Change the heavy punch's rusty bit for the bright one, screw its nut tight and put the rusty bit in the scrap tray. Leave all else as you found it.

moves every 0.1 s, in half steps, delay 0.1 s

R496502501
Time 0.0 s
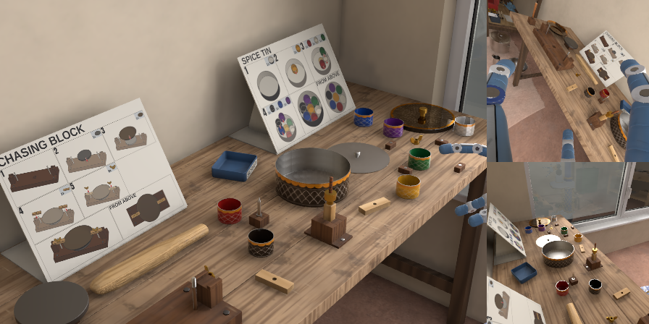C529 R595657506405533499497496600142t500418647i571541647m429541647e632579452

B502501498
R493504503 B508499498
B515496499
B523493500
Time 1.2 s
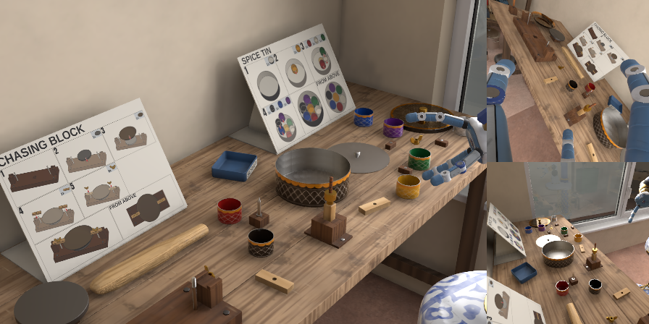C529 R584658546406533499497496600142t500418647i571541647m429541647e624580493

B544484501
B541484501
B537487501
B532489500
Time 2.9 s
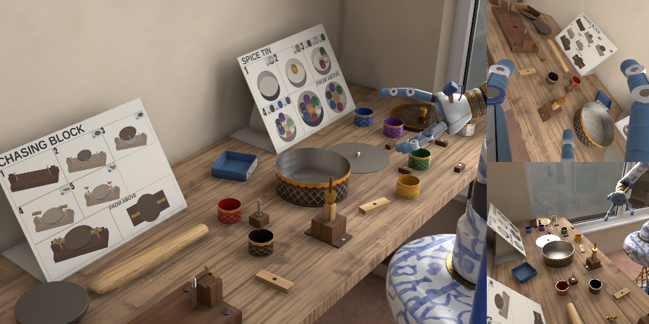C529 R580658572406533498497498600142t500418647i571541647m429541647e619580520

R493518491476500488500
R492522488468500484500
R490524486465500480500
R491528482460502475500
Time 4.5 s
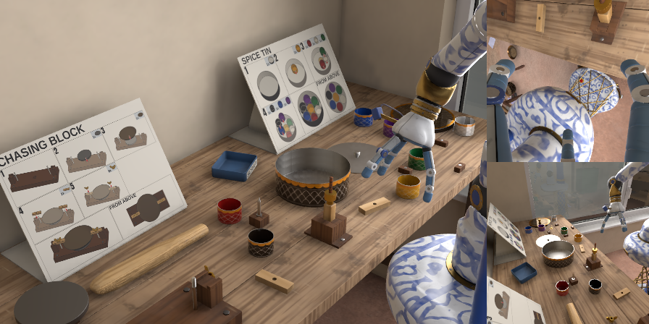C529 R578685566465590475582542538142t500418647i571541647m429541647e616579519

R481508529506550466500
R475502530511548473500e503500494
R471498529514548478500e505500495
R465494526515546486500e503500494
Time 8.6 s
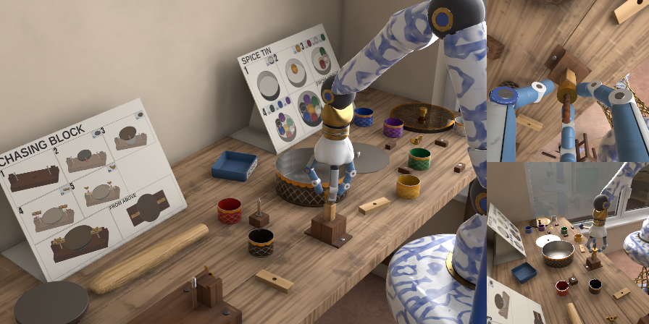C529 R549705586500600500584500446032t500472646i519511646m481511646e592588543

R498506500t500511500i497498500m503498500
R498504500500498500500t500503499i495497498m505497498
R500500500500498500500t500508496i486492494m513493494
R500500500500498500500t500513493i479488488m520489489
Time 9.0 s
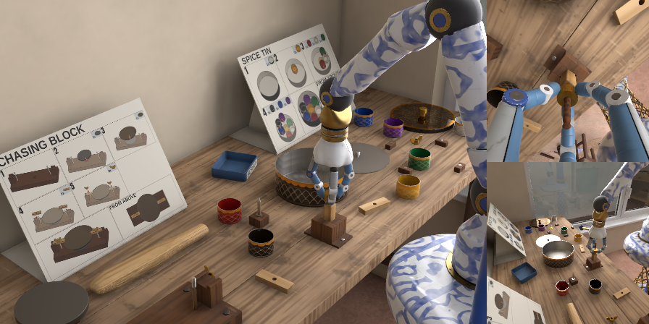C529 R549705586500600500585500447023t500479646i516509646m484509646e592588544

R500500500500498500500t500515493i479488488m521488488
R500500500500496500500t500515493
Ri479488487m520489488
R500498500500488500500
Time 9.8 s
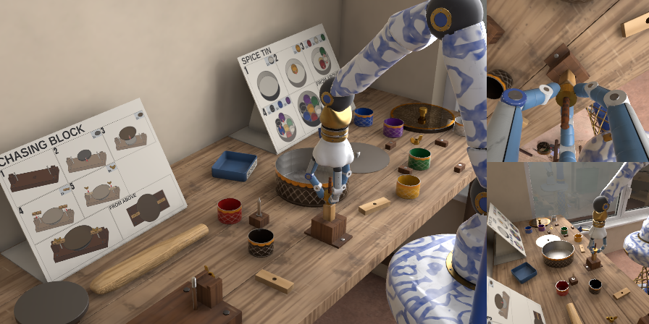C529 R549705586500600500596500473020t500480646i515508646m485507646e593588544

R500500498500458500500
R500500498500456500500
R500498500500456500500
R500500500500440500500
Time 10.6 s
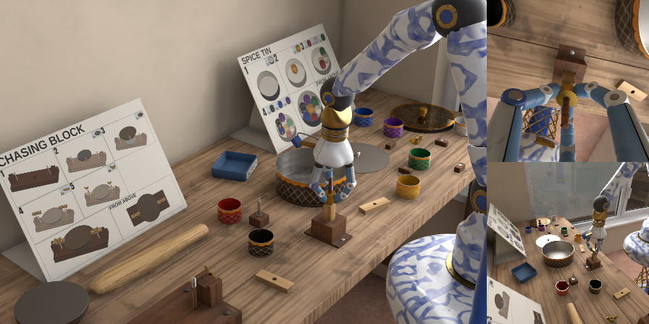C529 R549705586500600500572500569020t500480646i515509646m485508646e596588548

R498498498500384498500
R498498498500384500500
R500500498500386500500e523504520
R500500498500386500500
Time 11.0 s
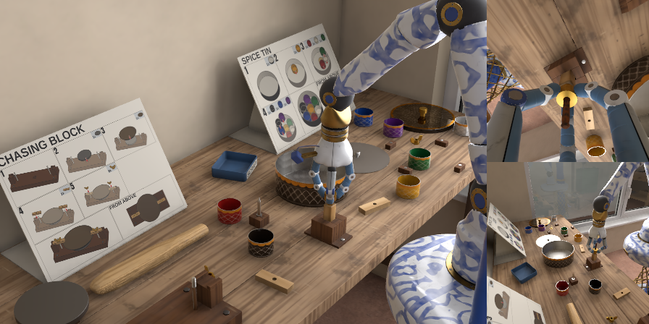C529 R549705586500600500495500600020t500480645i515509646m485508646e599589551

R500498500500388500500
R500498498500386500500
R500500498500386500500
R500500498500386498500
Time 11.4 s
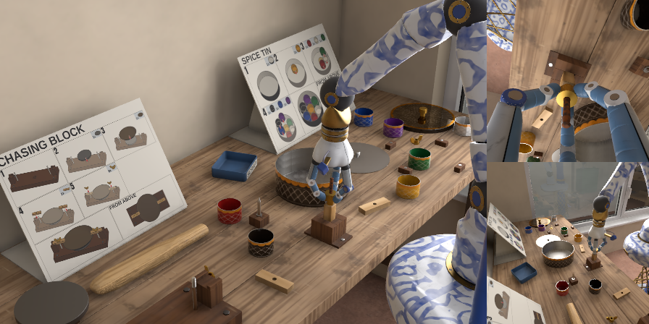C529 R549705586500600500422500563020t500480645i515509646m485508646e603590555

R500498498500386498500e524512526
R500498500500386500500
R502498500500384500500
R500498500502386500500
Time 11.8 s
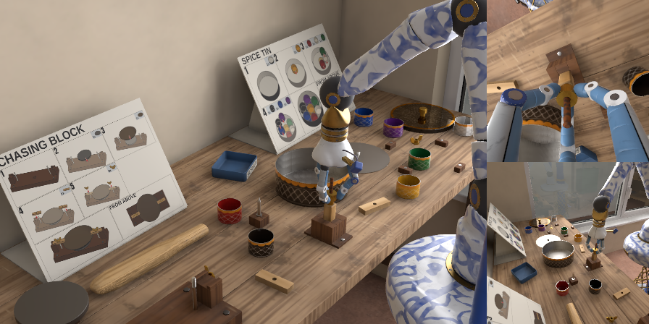C529 R549705586500600500401500483020t500480645i515509646m485508646e608593561

R500500500502386500500
R500500498500386498500e530522536
R500498498500384498500
R500498500500384500500
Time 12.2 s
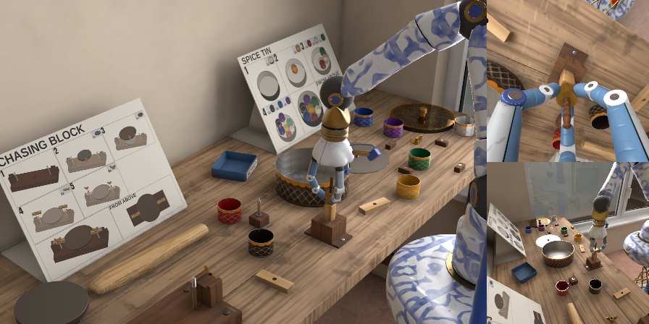C529 R549705586500600500448500415020t500480645i515509646m485508646e614597568

R500498500502388500500
R500500500502386500500
R500500500502384500500t500516493i478485485
R500498500500412500500e523532532
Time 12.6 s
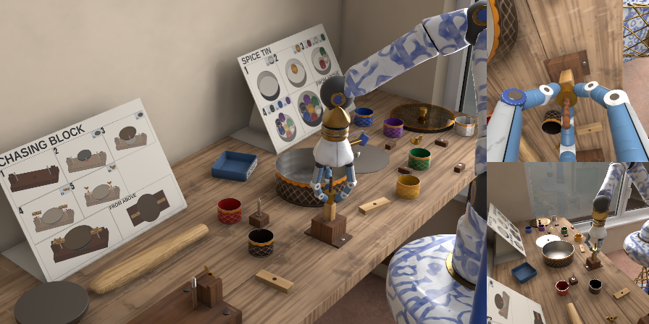C529 R549705586500600500529500404020t500480645i515508646m485508646e620603575

R500500498500458500500
hold
hold
R500498500500500500500
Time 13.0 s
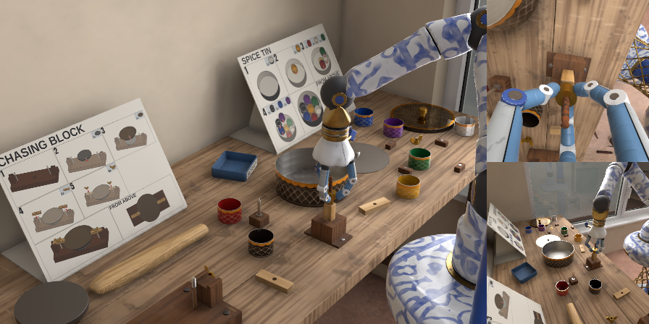C529 R549705586500600500547500412020t500480646i516507646m486508646e621606577

hold
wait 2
Rt500509496i488493494m512494494
R498500500500510500500t500501500i499500500m501500500
R498500500500550500500t500499500i501500500m499500500
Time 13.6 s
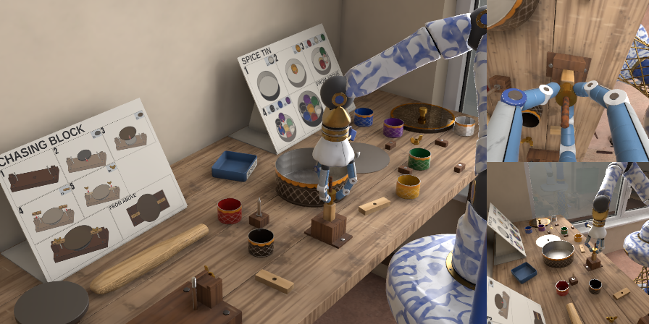C529 R549705586500600500546500411021t500479646i516508646m485508646e621605577

R500498500498594500500t500498500i501500500m499501500
R500498500498618502500t500498499i501501499m498500499
R500500500498620502500t500498499m498501499
R502500500498620500500e474472465
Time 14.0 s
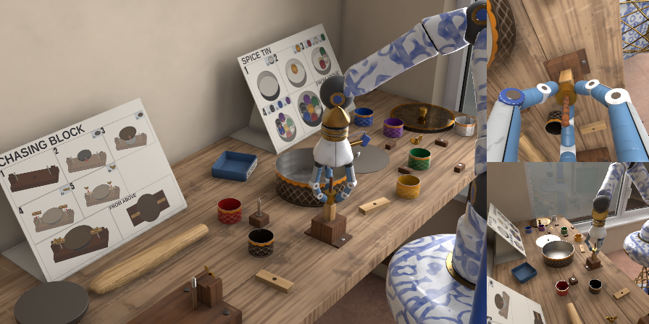C529 R549705586500600500479500402026t500476646i518508646m483509646e616598570

R500498500498620500500t500499500i501501500
R500498500500618500500t500501500
R500500500500620500500t500502500
R502500500498620500500
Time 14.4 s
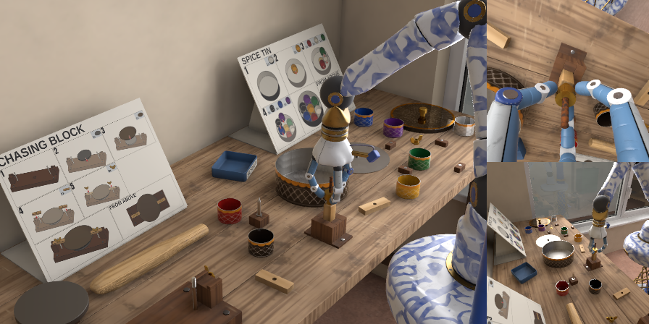C529 R549705586500600500411500454028t500476646i519509646m482511646e609593562

R502500502498620502500m500499500e478488476
R500498500500620502500
R500498500498618500500m501498500
R500500500498618500500m501498500
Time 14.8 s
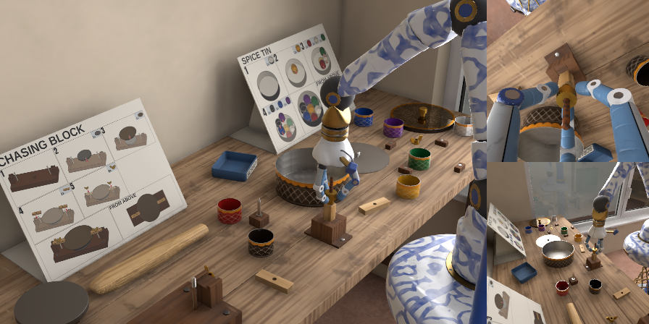C529 R549705586500600500405500530028t500477645i519510646m481511646e605591557

R500500500500620500500
R500500500500618502500e485494483
R500500500500620502500
R502500500498620502500
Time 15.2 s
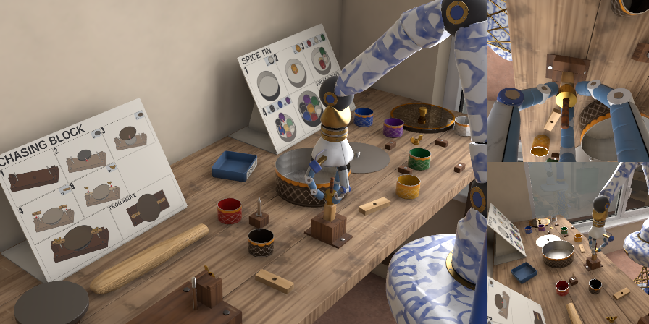C529 R549705586500600500473500596027t500477645i519510646m482510646e600589552

R500498498498618500500
R500498500500618500500
R500500500500622500500
R500500500500620502500
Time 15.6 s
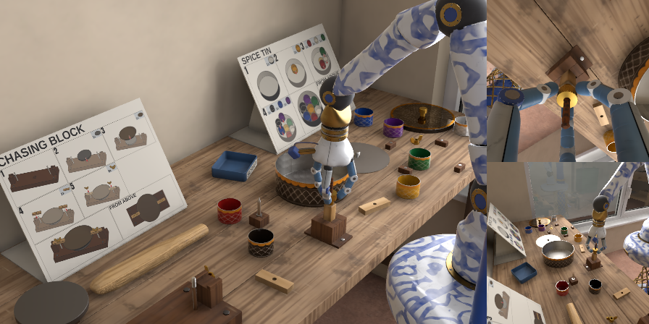C529 R549705586500600500548500588027t500477645i519510646m482510646e597589549

R500500500500620502500i501500500m499501500
R500500500500622500500e490498490
R500500500500622500500i501501500
R502500500500620500500m499501500
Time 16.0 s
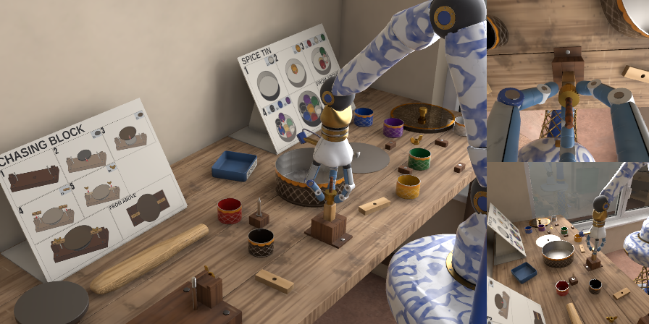C529 R549705586500600500600500506028t500477645i520510646m481510646e593588545

R500498500500610502500t500499501m499501500
R500498500500570502500i501501500m498501500
R500500500500526500500t500499501
Ri501501500m499501500
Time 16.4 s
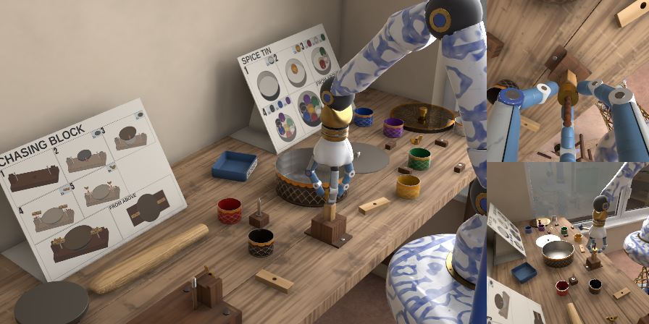C529 R549705586499600500585501447030t500476646i520511646m480511646e592588543

hold
Rt500503500i498500501m502500501
Rt500505500i496499501m503498501
Rt500505500m504498500
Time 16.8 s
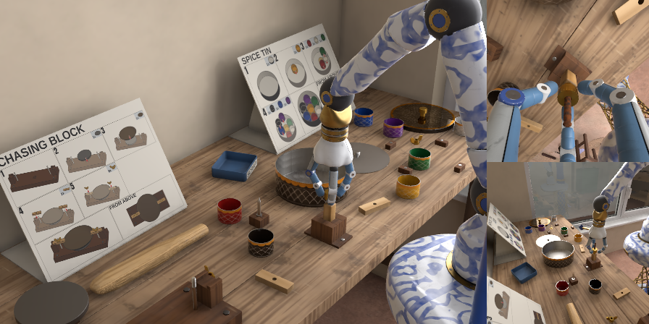C529 R549705586500600500584500446030t500478647i521511647m480512647e591588543

R500498500500498500500t500505500i495497500m505497500
Rt500501500i499499500m505497500
R502500500500496500500i499499499m502499500
R502500500500488500500t500506497i492495496m506497496
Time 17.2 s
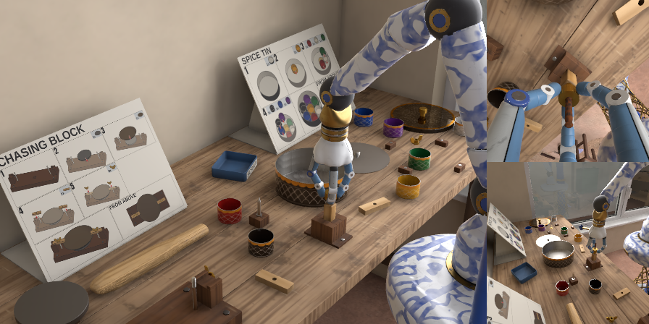C529 R549705586500600500584500446024t500481647i518511648m483510647e592588543

R500500500500450500500t500511495i487492493m510494494
R500500500500406498500t500511495i487492493m511494493
R500498500500384498500t500511495i487492493m512494494
R500498500500382500500t500512495i486491493m514493493
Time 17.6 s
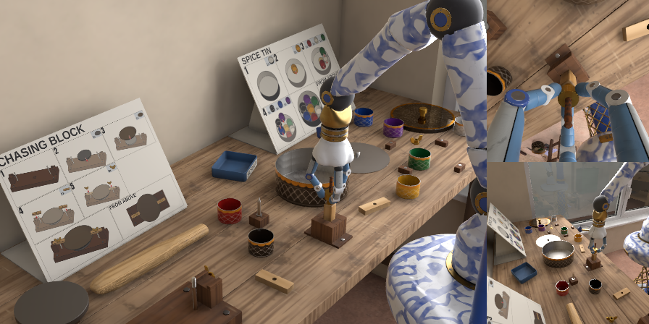C529 R549705586500600500600500491021t500482646i517510646m484508646e593588545

R500498500500380500500t500513494i484490492m515493492
R500498500500380500500t500514494i484489491m516492491e519502518
R500498500500380498500t500513494
R500498500502380500500
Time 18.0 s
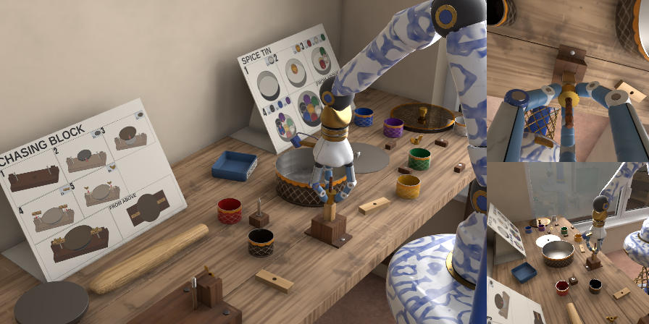C529 R549705586500600500570500571021t500482646i516510647m484509646e597589548

R500498500502380500500
R500498500500380500500
R500498500500380498500e521506522
R500498500500380498500
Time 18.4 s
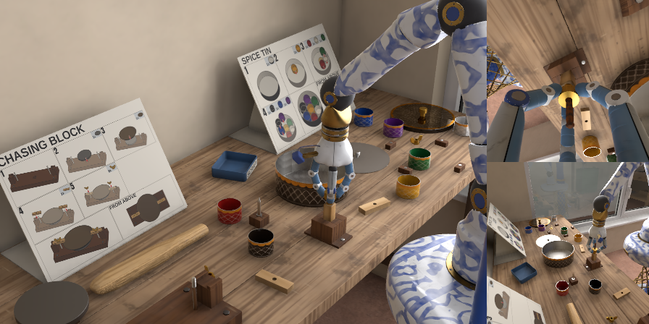C529 R549705586500600500490500599021t500482646i516510646m484509646e600589552

R500498500500380500500
R498498500500380500500
R500498500502382500500
R498498498502380500500
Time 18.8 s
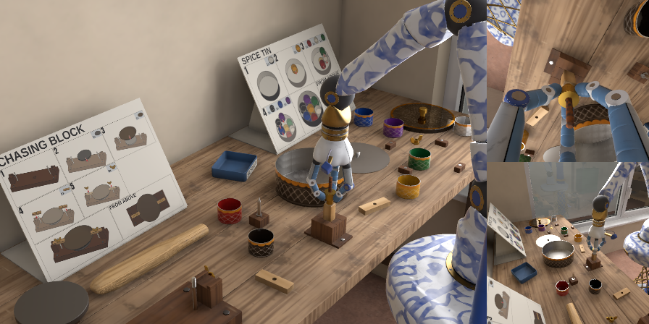C529 R549705586500600500416500555021t500482646i516510646m484509646e604591556

R500498498500382498500e527514529
R500500500500380498500
R500500500502380500500
R498498498502380500500
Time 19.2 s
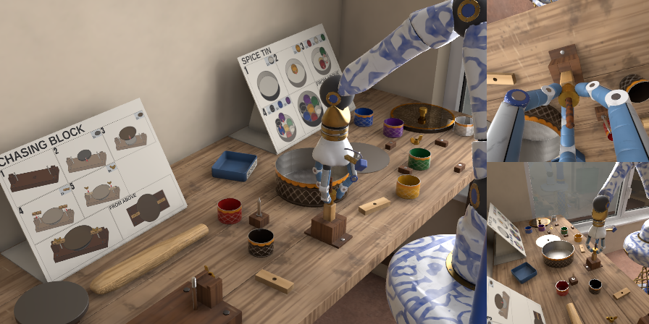C529 R549705586500600500405500470021t500482646i517510646m484509646e610594562

R500498498500380500500
R500498500500380500500e532526540
R500498500502380500500
R500500500502382500500
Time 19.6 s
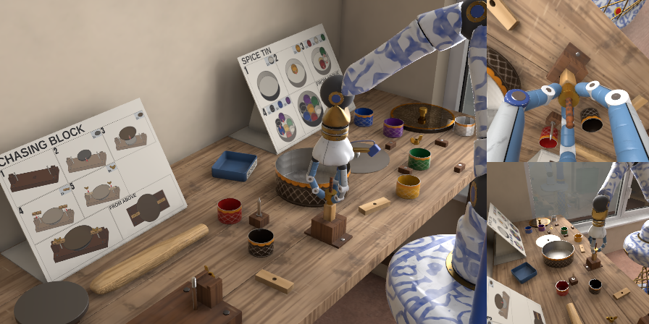C529 R549705586500600500463500407021t500482646i517510646m484509646e616599570

R500500500502380500500
R500500500502388500500e528538537
R500500498500428500500
R500498498500474500500
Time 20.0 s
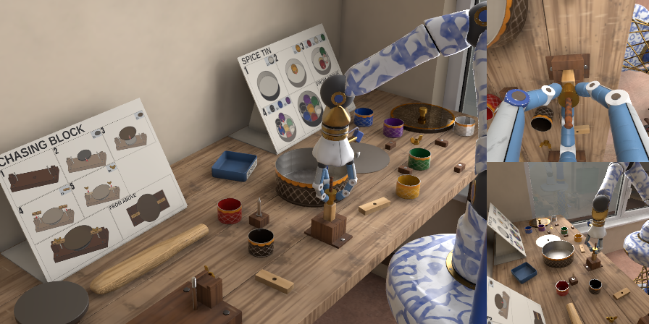C529 R549705586500600500543500410021t500482646i517510646m484509646e621605577

Rt500511495i487490493m513493493
Rt500509496i489492495m511494495
hold
R500500500t500507497i491494496m508496496
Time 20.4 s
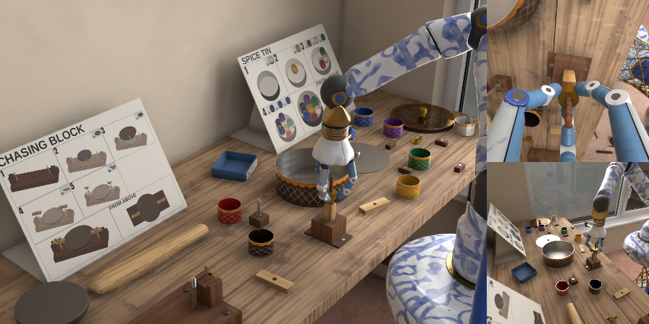C529 R549705586500600500547500412021t500482646i517510647m484509646e621605577

Rt500503499i497498499m503498499
R500500500500510500500t500499500i500500499m499500500
R500498500500550500500t500499500i501500500m499501500
R500498500498594500500t500498499i501501499m499501499
R500498498498616500500t500498500i502501500m498501500
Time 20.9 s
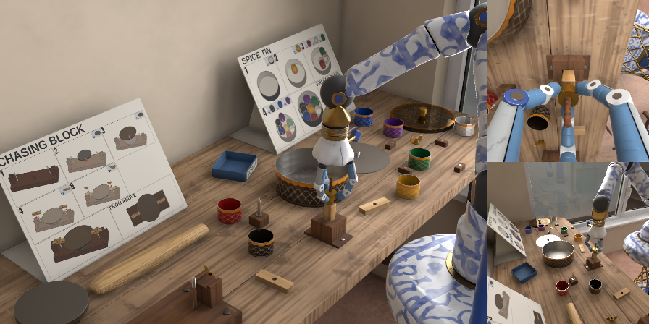C529 R549705586500600500524500403025t500480647i519510647m483510647e620604576

R500500500498622500500t500497500i503502500m497501500
R500500500498622500500e474472465
R500498500500620500500i501501500
R502498500500618500500
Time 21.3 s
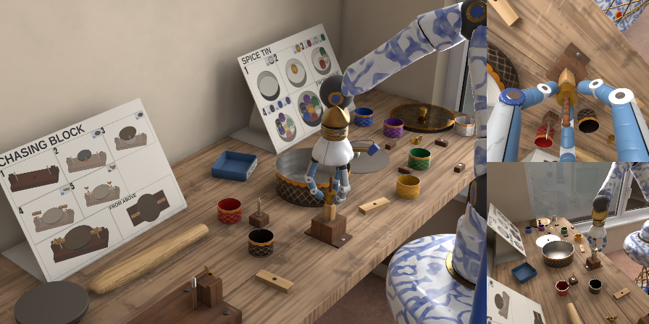C529 R549705586500600500439500420031t500477647i521512647m480511646e614597568

R500498500500618502500m499501500
R500500502498620502500t500499500
R500500500498620502500e477488478
R500500500498620500500
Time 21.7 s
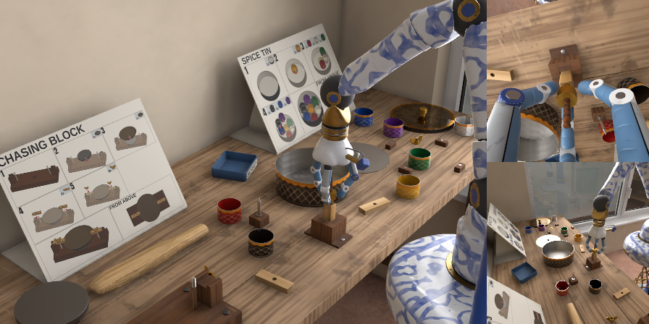C529 R549705586500600500400500507032t500476647i521512647m479512646e607592559

R502500500498620500500
R500500500500618500500
R500498500500620500500
R500498500500620502500
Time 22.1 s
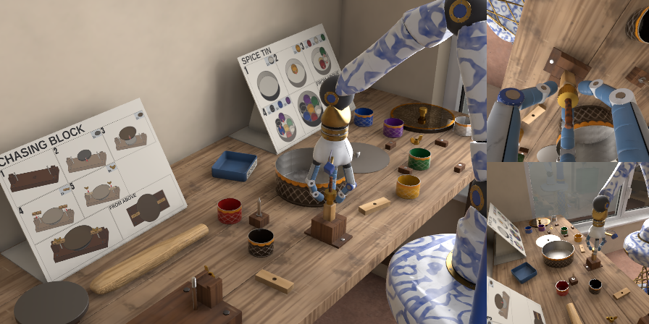C529 R549705586500600500442500582033t500476647i521512647m479512646e602590554

R500500500500620502500
R502500500498620502500e486498485
R500500500498620500500
R502500500500622500500
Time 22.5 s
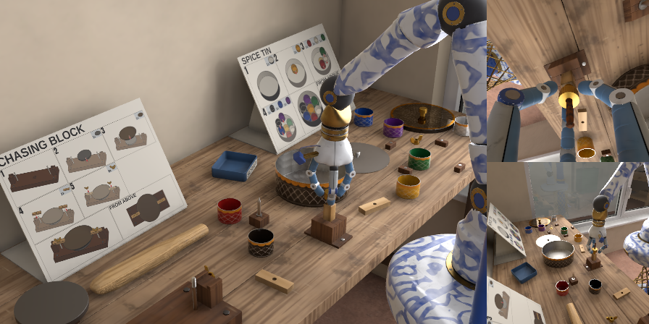C529 R549705586500600500528500596033t500476647i521512647m479512646e598589550

R500498500500620500500
R500498500500620502500
R500500500500620502500
R500500500500618500500e490498490
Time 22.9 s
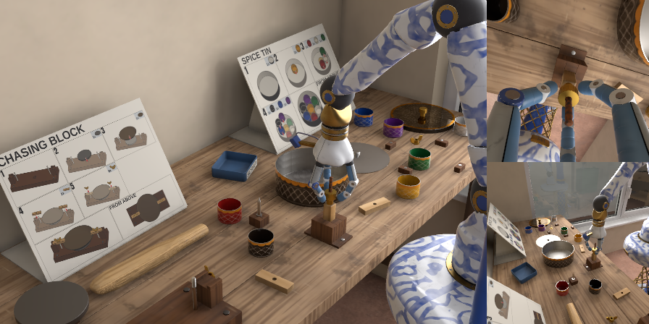C529 R549705586500600500592500539033t500476647i521512647m479512646e595588546

R500500500500620500500
R502500500500620500500
R500500498500612502500
R500498500500570502500
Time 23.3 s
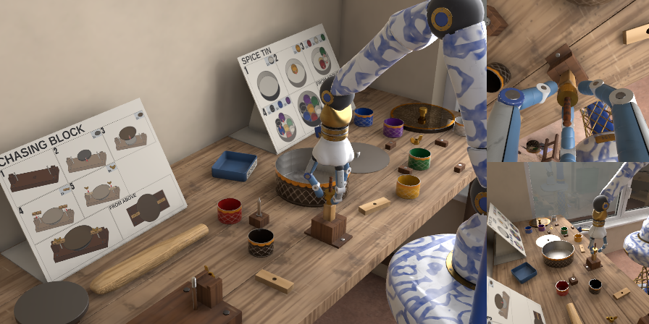C529 R549705586500600500593500464033t500476647i521512647m479512646e593588544

R500498500500528500500
R500500500
hold
Rt500503500i497498500m502499500
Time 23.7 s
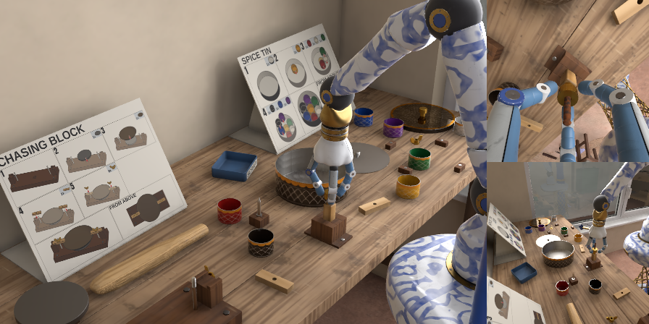C529 R549705586500600500584500445033t500476647i521512647m479512646e592588543

R500500500500498500500t500505500i495497500m504498500
Rt500505500
R502500500500498500500t500505500i495497500m504498500
R502498500500496500500t500500499i499500500m504497500
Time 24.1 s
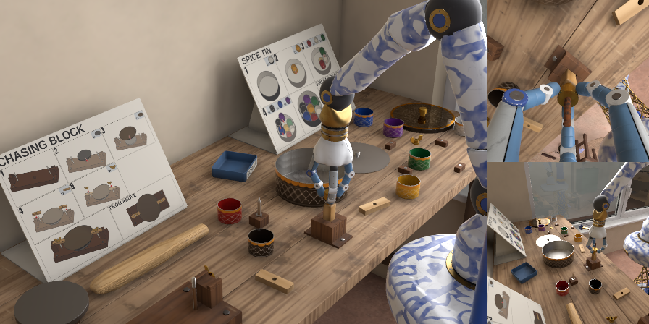C529 R549705586500600500584500446024t500480647i517510647m483510647e592588543

Rt500500499m502499500
R500500500500490500500t500506497i492495496m506497497
R500500500500450500500t500511496i487492493m510495494
R500500500500406498500t500511496i487492493m511494494
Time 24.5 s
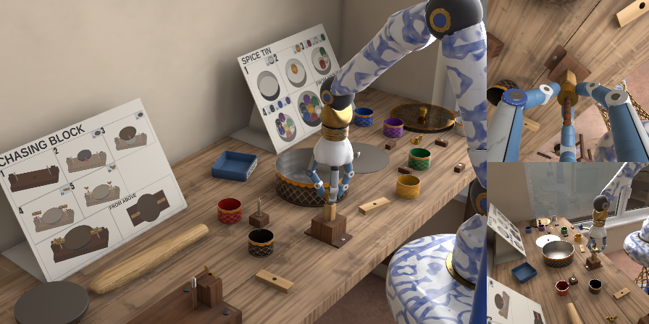C529 R549705586500600500592500460022t500481646i516510647m484509646e592588543

R500498500500384498500t500511496i487491493m512494494
R500498500500380500500t500512495i486490492m513493493
R500498500500380500500t500513495i484489491m515492492e519502518
R500498500500380500500t500513494m515491491
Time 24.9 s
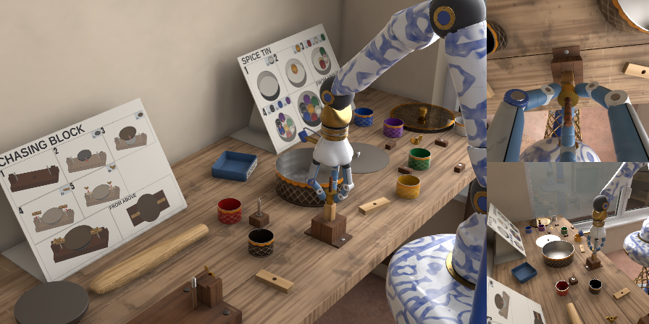C529 R549705586500600500589500545021t500482646i516510647m484509646e595588546

R500498500500380500500
R500498500502380500500
R500498500502380500500
R500498498500380498500
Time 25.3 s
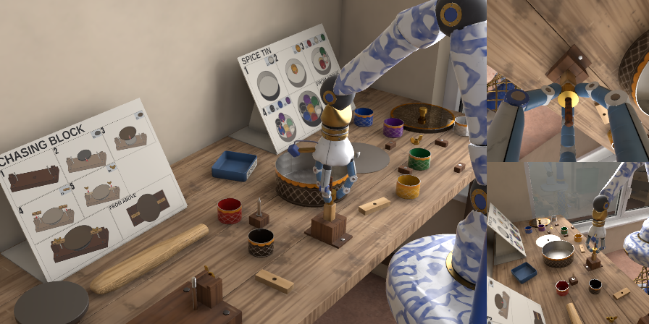C529 R549705586500600500522500598021t500482646i516510647m484509646e598589550

R498498500500382498500e521506522
R498498500502380500500
R500498500502380500500
R500498498500380498500
